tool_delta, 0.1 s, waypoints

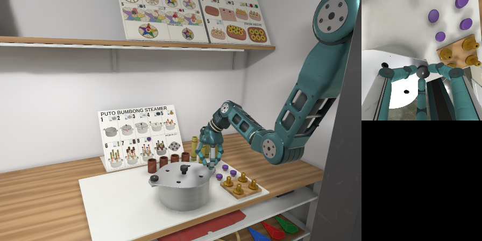R 130 447 903, 0 100 0, 88 0 -47, 29, tips 0 -20 150, 21 12 151, -20 12 151. Base. Camera 573, 1 28 96, 100 -2 0

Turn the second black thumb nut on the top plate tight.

R501499500500500450498t500501500i497498499m500500500 B500500500
